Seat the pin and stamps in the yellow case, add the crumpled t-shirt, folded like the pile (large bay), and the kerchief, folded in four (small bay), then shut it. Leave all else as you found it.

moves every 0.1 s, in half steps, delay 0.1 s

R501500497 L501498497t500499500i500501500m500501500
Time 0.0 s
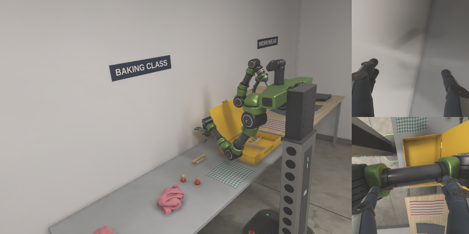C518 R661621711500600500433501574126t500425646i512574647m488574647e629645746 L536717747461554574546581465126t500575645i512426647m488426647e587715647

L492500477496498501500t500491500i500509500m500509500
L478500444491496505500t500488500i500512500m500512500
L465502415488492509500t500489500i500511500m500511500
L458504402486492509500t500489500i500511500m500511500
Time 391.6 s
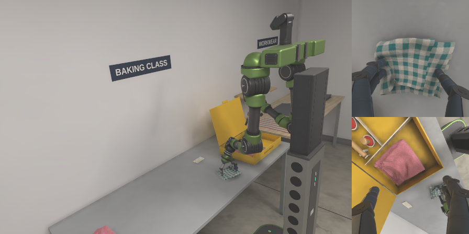C518 R638694709481598499518503402126t500425645i512574646m488574647e688662618 L577753645511599504405512470106t500562646i512440648m488440648e597663569

L506498500t500500499i500499499
L509498501t500496501i500501500m500501500
L509498501t500492502i500504501m500504501
L509500501i500504501
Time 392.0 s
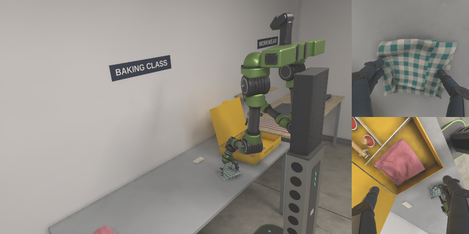C518 R637694709481598499518503402126t500425645i512574646m488574647e688662618 L578753646511599504405512470109t500563646i512438647m488438647e597663569

L509498501t500497500i500502500
L507498502t500501500m500500499
L507498502t500502499i500499499
L506498500
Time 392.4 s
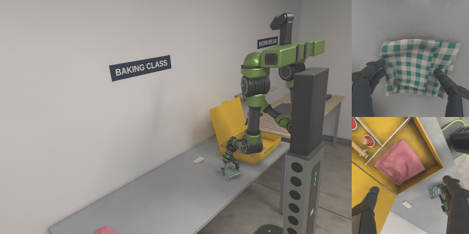C518 R638694709481598499518503402126t500425645i512574646m488574647e688662618 L580753646511599504405512470101t500559646i512441647m488441648e597663569

L508498499
L509498501
L509498501
L509498501
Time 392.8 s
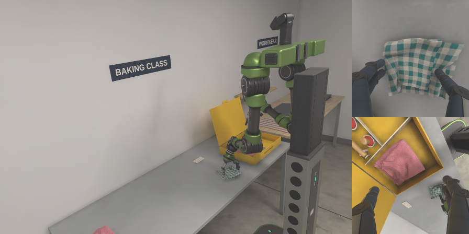C518 R638694709481598499518503402126t500425645i512574646m488574647e688662618 L581753647511599504405512470104t500561646i512440647m488440647e597663570

L508498499
L506498500
Lt500504500i500497500m500497500
hold
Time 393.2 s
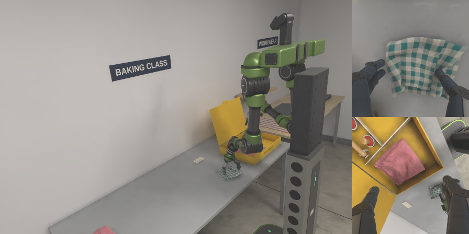C518 R638694709481598499518503402126t500425645i512574646m488574647e688662618 L582752647511599504405512470104t500561646i512440647m488440647e598663570

Lt500503500
hold
hold
L499488498
L499476498
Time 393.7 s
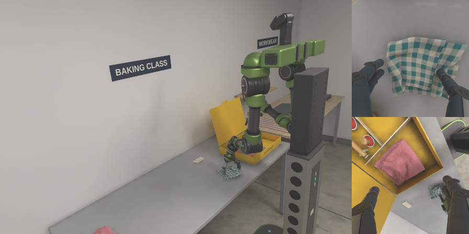C518 R638694709481598499518503402126t500425645i512574646m488574647e688662618 L582752647511599504405512470110t500565646i512438647m488437647e598663570

L499466498
L499462496
L490454489503500503500
L478446480505500507500
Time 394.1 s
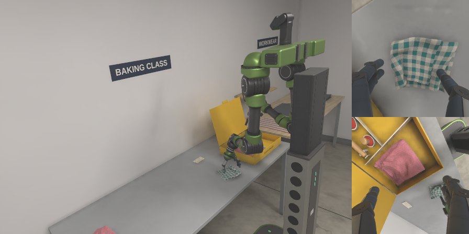C518 R638694709481598499518503402126t500425645i512574646m488574647e688662618 L582746647511599504405512470110t500564646i512438647m488437647e598663567

L470442475507500508500
L466440472508500510500
L467440474510500509500
L467440474510500509500
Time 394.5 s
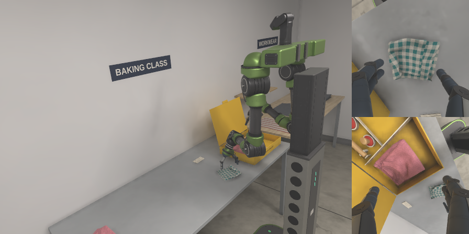C518 R638694709480598499518503402126t500425645i512574646m488574647e688662618 L577737643507599508405509470110t500564646i512438647m488437647e598664560

L467440474509500507500
L469442473507500508500
L478458480
hold
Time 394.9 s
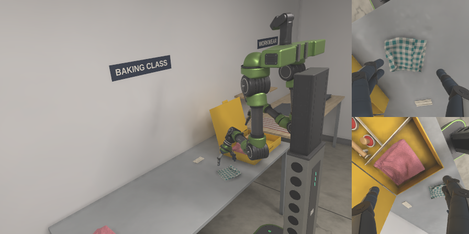C518 R637694709481598499518503402126t500425645i512574646m488574647e688662618 L570726638501599514405505471110t500564646i512438647m488437647e599663551

hold
hold
hold
hold
R477508477500504500500t500505500i500495500m500496500 L494500494501508502500t500497500i500504500m500504500
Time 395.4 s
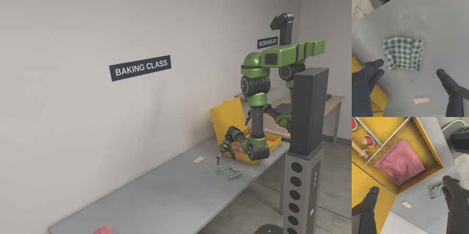C518 R637694709481598499518503402126t500425645i512574646m488574647e688662618 L570725638501599514405505471110t500564646i512438647m488437647e600663551

R451518454500508500500t500513500i500488500m500488500 L487500488501518504500t500489500i500511500m500512500
R433526437499512498500t500512500i500488500m500488500 L481500483503526503500t500489500i500511500
R429528434499512498500t500511500i500489500m500489500 L481498482503528503500t500489500i500511500m500512500
R429528434500512500500t500512500i500489500m500489500 L481498482503528503500t500489500i500511500m500512500
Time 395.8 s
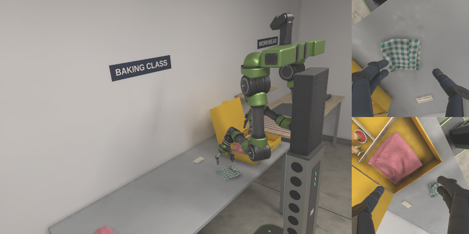C518 R628697700482598500512502401106t500438646i512561647m488561647e693662617 L567725636501599514401504483087t500553646i512449647m488449647e601663547

R429528434498512501500t500512500i500489500m500489500 L479498482501528504500t500489500i500512500m500512500
R429528434498514501500t500511500i500489500m500489500 L481500483501530504500t500489500i500512500m500512500
R430530436497514499500t500511500i500489500m500489500 L479498484502530506500t500490500i500505500m500505500
R436538440497512499500t500512500i500489500m500489500 L481500483504528505500t500496500i500505500m500505500
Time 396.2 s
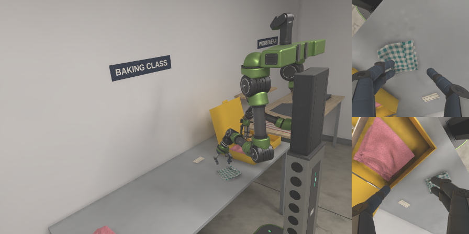C518 R615703689482598501504502400079t500452646i512547647m488548647e696662622 L564725633502599515400502501061t500540646i512461647m488462647e603662542

R442548445497512499500t500512500i500488500m500489500 L479500482503528503500i500501500m500501500
R447556449497510499500t500511500i500488500m500489500 L479498482503528503500t500496499i500506499m500505499
R448558451497510499500t500503500i500497500m500497500 L481498482501528504500t500499500i500501500m500501500
R450558450497510499500t500511498i500492499m500491499 L481498483502528506500t500495499i500504500m500504500
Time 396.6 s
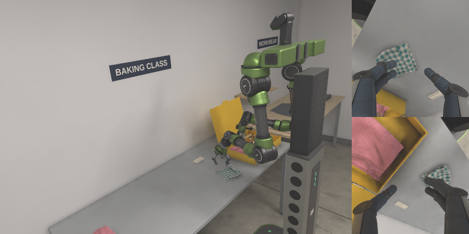C518 R606711681483599501498501400055t500464646i512535647m488537647e694663626 L560725631503599516401500516055t500537645i512465646m488465646e605661539

R450558450497512499500t500502499i500498499m500498499 L481500483501528504500t500500501i500499500m500499500
R450558450497512499500t500510498i500492499m500492499 L479500484501528504500t500501500m500499500
R450558450497512499500t500498501i500500501m500499500 L479498484503528503500t500501500i500499500
R450558450497510499500 L479498484503528503500
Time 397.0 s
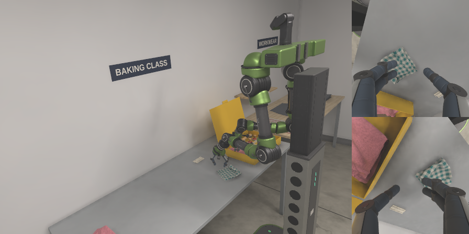C518 R596722672484599501490500400042t500471644i512530646m488530646e686663631 L556725628503599516406497535055t500537646i512465646m488465646e610660536

R450556450497510499500i500502500 L481500483503528503500
R450556450497510499500 L481500483501530504500
R453554453497510499500 L481500483501528504500
R469538467497508499500 L488498490501518504500
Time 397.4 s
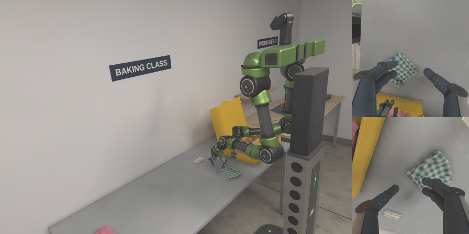C518 R587733663485599501484499401047t500467646i512532646m488531646e677664633 L553725625505598517414496551055t500536645i512464647m488465646e614660536

hold
L501498497
hold
hold
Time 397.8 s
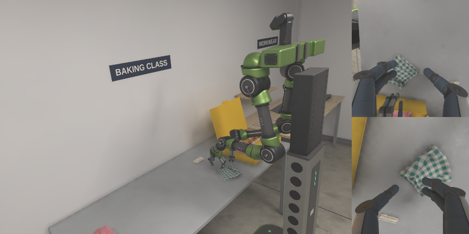C518 R585735661486599501482498402047t500467646i512532646m488531646e674663633 L552725625504598517416494554055t500536645i512464647m488465646e615659536

hold
hold
R503500501
hold
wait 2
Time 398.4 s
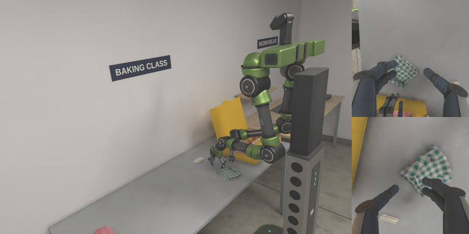C518 R585735661486599501482498402047t500467646i512532646m488531646e674663633 L552725625504598517416494554055t500536645i512464647m488465646e615659536

R504520499500506500500
R503542497498512501500
R502558495498516501500
R502560495498516501500
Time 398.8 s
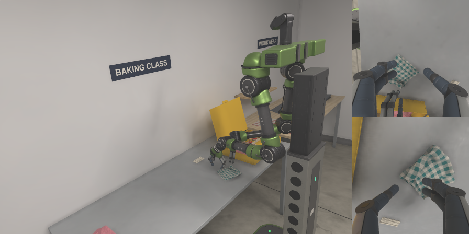C518 R586741661486599501477498403047t500467646i512532646m488531646e672663633 L552725625504598517416494554055t500536645i512464647m488465646e615659536

R503548497
R503536497
R502526499
R502522499
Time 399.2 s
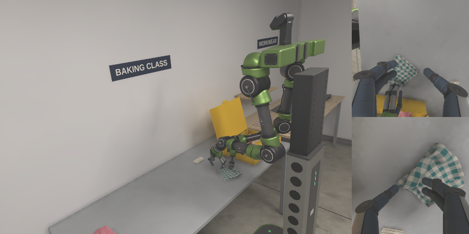C518 R586748661486599501472497404047t500467646i512532646m488531646e670663634 L552725625504598517416494554055t500536645i512464647m488465646e615659536

R502522499
R502520499
R502514499
hold
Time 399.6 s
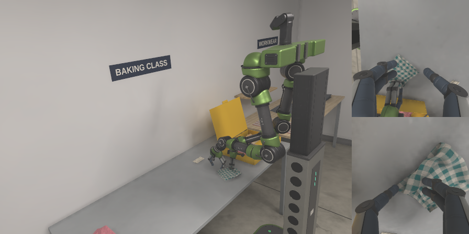C518 R586752661486599501473497404047t500467646i512532646m488531646e668663634 L552725625504598517416494554055t500536645i512464647m488465646e615659536

hold
hold
Rt500504500i500496500m500496500
Rt500505500
Rt500505500i500496500m500495500
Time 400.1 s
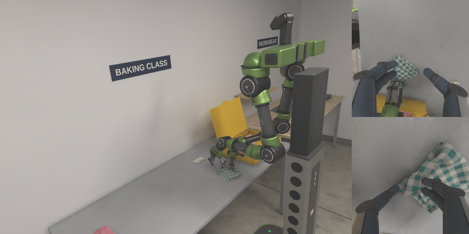C518 R586752661486599501473497404044t500469646i512530646m488530646e668663634 L552725625504598517416494554055t500536645i512464647m488465646e615659536

Rt500505500i500496500m500496500
Rt500505500i500496500m500496500
Rt500505500i500496500m500496500
Rt500505500i500496500m500496500
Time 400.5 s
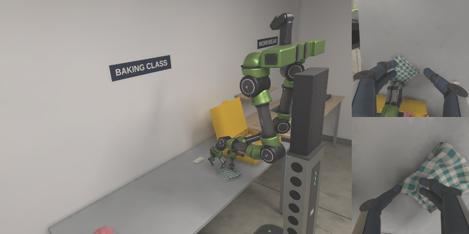C518 R586752661486599501473497404032t500476646i512525646m488524646e668663634 L552725625504598517416494554055t500536645i512464647m488465646e615659536

Rt500505500i500496500m500496500
Rt500505500i500496500m500496500
Rt500505500i500496500m500496500
Rt500505500i500496500m500496500
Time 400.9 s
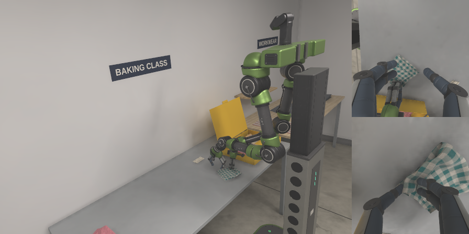C518 R586752661486599501473497404021t500482646i512521646m488520646e668663634 L552725625504598517416494554055t500536645i512464647m488465646e615659536

Rt500505500i500496500m500496500
Rt500505500i500496500m500496500
Rt500505500i500496500m500496500
Rt500505500i500496500m500496500
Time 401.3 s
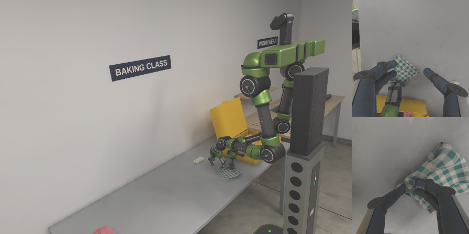C518 R586752661486599501473497404011t500488646i512516646m488515646e668663634 L552725625504598517416494554055t500536645i512464647m488465646e615659536

Rt500505500i500496500m500496500
Rt500505500i500496500m500496500
Rt500506500i500496500m500496500
Rt500506500i500496500m500496500
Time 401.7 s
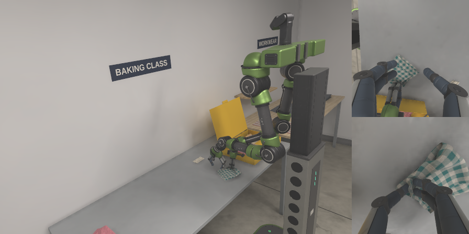C518 R586752661486599501473497404002t500493646i512513646m488511646e668663634 L552725625504598517416494554055t500536645i512464647m488465646e615659536

Ri500495500m500495500
Ri500495500m500495500
Rt500503499i500494500m500494500
Rt500503499i500494499m500493499
Ri500493499m500492499
Ri500492499
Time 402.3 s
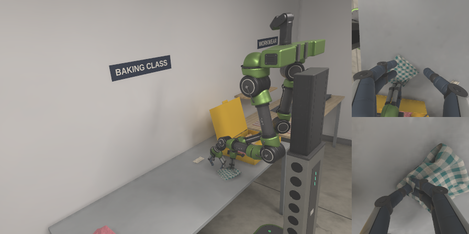C518 R586752661486599501473497404000t500495647i512508648m488507648e668663634 L552725625504598517416494554055t500536645i512464647m488465646e615659536

Rm500496498
Rt500513494i500491495m500490495
Rt500521488i500484491m500483491
Rt500528483i500479488m500478488
hold
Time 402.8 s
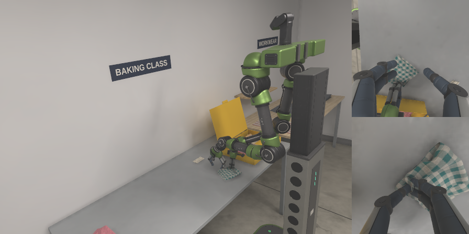C518 R586752661486599501473497404000t500495647i512507648m488505647e668663634 L552725625504598517416494554055t500536645i512464647m488465646e615659536

Rt500526484
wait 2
R503488497
R506476494
R507466491
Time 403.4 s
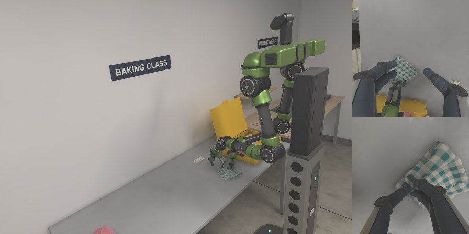C518 R586752661486599501472497404000t500496646i512507648m488504647e669663634 L552725625504598517416494554055t500536645i512464647m488465646e615659536

R509464488
R510464486500494500500
R511464483500488500500
R512464481502484499500
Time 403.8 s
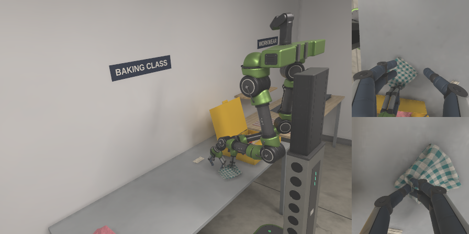C518 R587745659486599501474497403000t500496646i512507648m488504647e673663633 L552725625504598517416494554055t500536645i512464647m488465646e615659536

R512464481502484499500
R513468478502486499500
R515472477502486499500
R515476477503486501500
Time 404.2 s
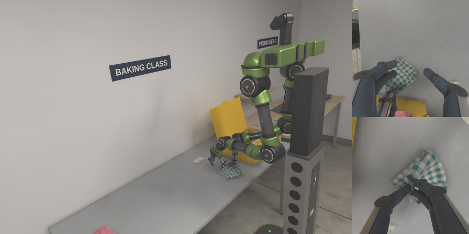C518 R589740656486599501482498402000t500496646i512507648m488504647e677664633 L552725625504598517416494554055t500536645i512464647m488465646e615659536

R516478479503486501500
R515478477503486501500
R516480479502488499500
R512486485
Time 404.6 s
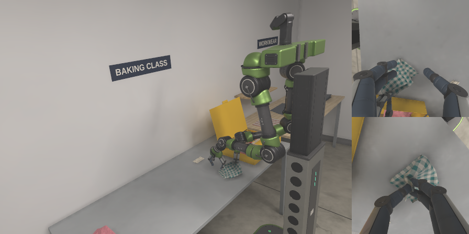C518 R591736652486599501491500400000t500496646i512507648m488504647e682664632 L552725625504598517416494554055t500536645i512464647m488465646e615659536

R505494492500496500500
hold
hold
hold
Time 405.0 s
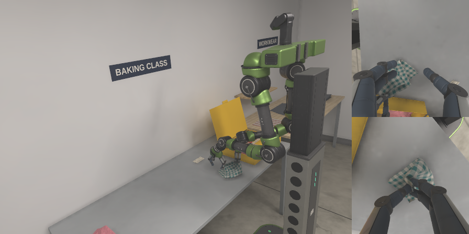C518 R593735650486599501494500400000t500496646i512507648m488504647e684664632 L552725625504598517416494554055t500536645i512464647m488465646e615659536

hold
R502498499
R502496499
R505488492503498501500
R508476482503496501500
R512468474503496503500
R511464473503496503500
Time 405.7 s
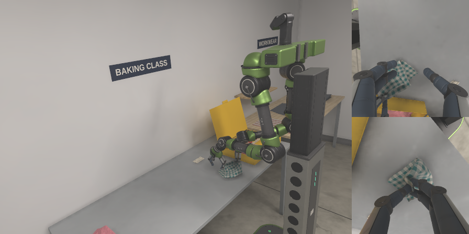C518 R593732649485599502495501400000t500496646i512507648m488504647e686663633 L552725625504598517416494554055t500536645i512464647m488465646e615659536

R513464470505496502500
R511464471505494502500
R509460473506494504500
R509456478
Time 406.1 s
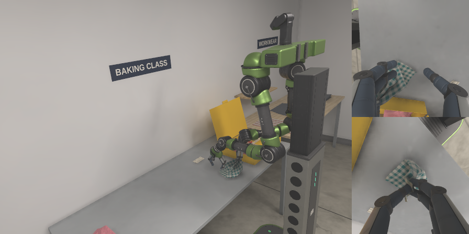C518 R595726644483598504498504400000t500496646i512507648m488504647e689663634 L552725625504598517416494554055t500536645i512464647m488465646e615659536

R508454480503496503500
R506452481503498503500
R505452479505498502500
R505454479505498502500
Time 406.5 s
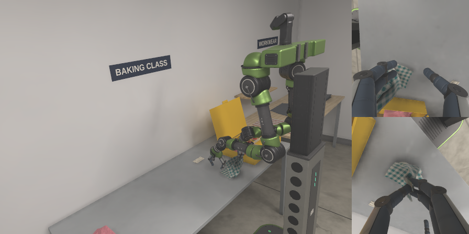C518 R596718640481598506500506400000t500496646i512507648m488504647e691663634 L552725625504598517416494554055t500536645i512464647m488465646e615659536

R505468485503498503500
hold
hold
R502498499 L503500501
